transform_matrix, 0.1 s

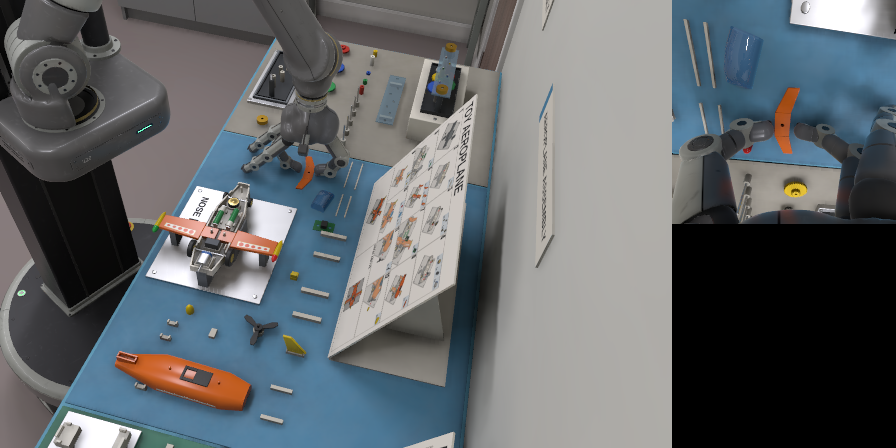R 393 314 5, 0 0 -100, -85 -53 0, 24, tips 0 -25 158, 30 122 159, 0 23 160, -30 125 157. Base. Camera 1006 -385 887, -40 53 -75, 75 66 7
matrix: 0.526 -0.850 -0.001 0.393 -0.850 -0.526 0.004 0.314 -0.003 -0.001 -1.000 0.005; gripper: 0.024; thumb: 0.000 -0.025 0.158; index: 0.030 0.122 0.159; middle: 0.000 0.023 0.160; ring: -0.030 0.125 0.157
base: 0.000 0.000 0.000

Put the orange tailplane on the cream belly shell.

matrix: 0.526 -0.850 -0.001 0.394 -0.850 -0.526 0.004 0.314 -0.004 -0.002 -1.000 0.005; gripper: 0.023; thumb: 0.000 -0.022 0.158; index: 0.030 0.126 0.156; middle: 0.000 0.020 0.160; ring: -0.030 0.124 0.158
